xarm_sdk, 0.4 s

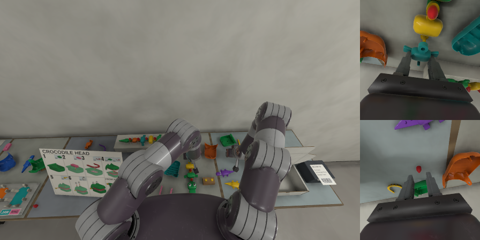R 431 -345 60, 41 -4 -91, 10 100 0, 33. L 436 -85 60, 44 0 -90, -1 100 0, 44. Base. Head -2 49. Camera 21 -6 892, 65 -2 -76, -4 -100 0
right.set_servo_cartesian([431.5, -345.2, 59.7, 179.7, 24.3, 174.3])
right.set_gripper_position(295)
left.set_servo_cartesian([435.9, -84.9, 60.5, -179.9, 26.0, -179.5])
left.set_gripper_position(400)
base.move(0.0, 0.0, 0.0)
head.move(-2.2, 49.2)

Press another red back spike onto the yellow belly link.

right.set_servo_cartesian([431.4, -345.3, 59.7, 179.7, 24.3, 174.3])
left.set_servo_cartesian([437.5, -83.0, 58.7, -179.9, 26.0, -179.5])
left.set_gripper_position(312)
base.move(0.1, 0.0, 0.0)
